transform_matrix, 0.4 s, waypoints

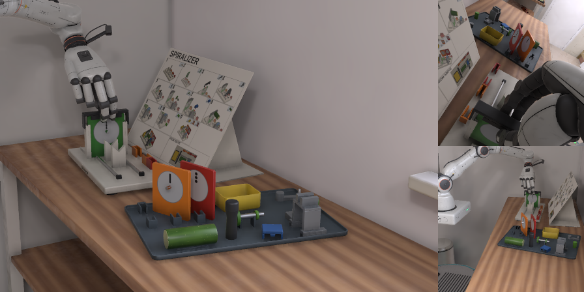R 619 363 967, 17 -3 -99, 0 -100 3, 19, tips 22 45 177, 34 87 178, 9 85 178, -14 57 94, -31 55 84. Base. Camera 74 -1493 1450, 42 86 -29, 90 -43 2
matrix: 0.986 0.004 0.168 0.619 0.009 -0.999 -0.031 0.363 0.168 0.032 -0.985 0.967; gripper: 0.019; thumb: 0.022 0.045 0.177; index: 0.034 0.087 0.178; middle: 0.009 0.085 0.178; ring: -0.014 0.057 0.094; little: -0.031 0.055 0.084
base: 0.000 0.000 0.000

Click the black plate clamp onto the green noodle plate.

matrix: 0.986 0.004 0.167 0.619 0.009 -0.999 -0.031 0.363 0.167 0.032 -0.985 0.967; gripper: 0.004; thumb: 0.023 0.060 0.172; index: 0.033 0.081 0.176; middle: 0.009 0.079 0.175; ring: -0.014 0.057 0.091; little: -0.030 0.056 0.083
